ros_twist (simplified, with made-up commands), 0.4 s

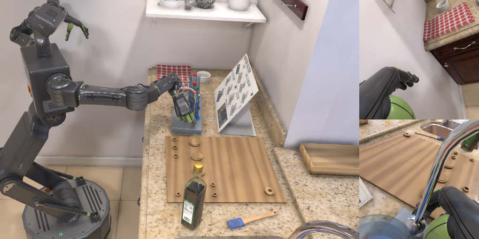R 610 -365 62, 40 -8 -91, -27 -96 -3, 27, tips 15 24 125, 24 67 125, 6 66 125, -10 43 56, -22 41 51. L 260 404 249, 0 -1 -100, -100 0 0, 96, tips 15 12 123, 21 -106 124, 4 -106 125, -13 -107 122, -28 -104 102. Base. Camera -153 -1525 1022, 42 71 -57, 88 -47 7

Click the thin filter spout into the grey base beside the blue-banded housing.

right_twist: {linear: {x: -0.001, y: 0.001, z: 0.007}, angular: {x: 0.00, y: 0.00, z: 0.00}}
right_gripper: {position: 0.012}
right_thumb: {thumb_x: 0.000, thumb_y: 0.000, thumb_z: 0.000}
right_index: {index_x: 0.000, index_y: 0.000, index_z: 0.000}
right_middle: {middle_x: 0.000, middle_y: 0.000, middle_z: 0.000}
right_ring: {ring_x: 0.000, ring_y: 0.000, ring_z: 0.000}
right_little: {little_x: 0.000, little_y: 0.000, little_z: 0.000}
left_twist: {linear: {x: 0.001, y: 0.000, z: 0.000}, angular: {x: 0.00, y: 0.00, z: 0.00}}
left_gripper: {position: 0.096}
left_thumb: {thumb_x: 0.000, thumb_y: 0.000, thumb_z: 0.000}
left_index: {index_x: 0.000, index_y: 0.000, index_z: 0.000}
left_middle: {middle_x: 0.000, middle_y: 0.000, middle_z: 0.000}
left_ring: {ring_x: 0.000, ring_y: 0.000, ring_z: 0.000}
left_little: {little_x: 0.000, little_y: 0.000, little_z: 0.000}
cmd_vel: {linear: {x: 0.000, y: 0.000}, angular: {z: 0.000}}
